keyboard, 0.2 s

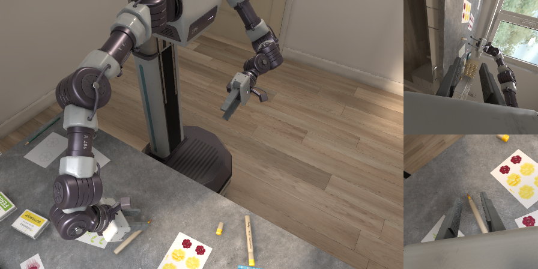R -173 808 425, 55 74 38, 57 0 -82, 40. L 69 700 737, -53 27 -81, -16 -96 -21, 40. Camera 871, 0 73 68, 100 1 0

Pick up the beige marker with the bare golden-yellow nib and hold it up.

R> d1 f19 w4 q1 j1 L> a9 f7 s6 i2 q1 j3
